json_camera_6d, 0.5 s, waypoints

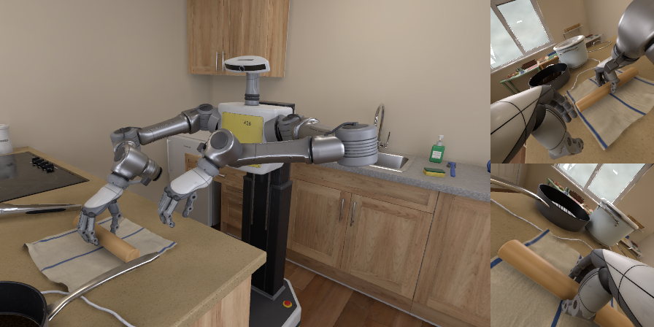R -408 210 842, -4 96 29, -61 20 -77, 35, tips 14 25 134, 25 77 135, 6 77 136, -12 78 131. L -189 141 798, -23 88 41, 71 -14 69, 39, tips 14 -23 134, 25 -78 135, 7 -78 136, -11 -79 132. Base. Camera 1400, 4 -96 -28
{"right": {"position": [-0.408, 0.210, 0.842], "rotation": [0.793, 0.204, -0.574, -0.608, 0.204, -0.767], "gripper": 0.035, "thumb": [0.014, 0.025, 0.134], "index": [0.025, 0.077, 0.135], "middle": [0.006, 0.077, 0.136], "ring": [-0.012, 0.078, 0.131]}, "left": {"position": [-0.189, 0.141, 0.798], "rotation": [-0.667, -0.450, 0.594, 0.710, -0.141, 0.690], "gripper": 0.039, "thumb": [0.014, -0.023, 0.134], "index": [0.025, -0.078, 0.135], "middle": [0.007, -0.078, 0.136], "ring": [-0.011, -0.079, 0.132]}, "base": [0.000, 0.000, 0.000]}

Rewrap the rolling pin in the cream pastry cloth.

{"right": {"position": [-0.409, 0.217, 0.845], "rotation": [0.793, 0.204, -0.574, -0.608, 0.204, -0.767], "gripper": 0.021, "thumb": [0.016, 0.060, 0.121], "index": [0.023, 0.057, 0.129], "middle": [0.006, 0.066, 0.132], "ring": [-0.012, 0.072, 0.130]}, "left": {"position": [-0.189, 0.141, 0.798], "rotation": [-0.667, -0.450, 0.594, 0.710, -0.141, 0.690], "gripper": 0.040, "thumb": [0.014, -0.023, 0.134], "index": [0.025, -0.078, 0.135], "middle": [0.007, -0.078, 0.135], "ring": [-0.011, -0.079, 0.132]}, "base": [0.000, 0.000, 0.000]}
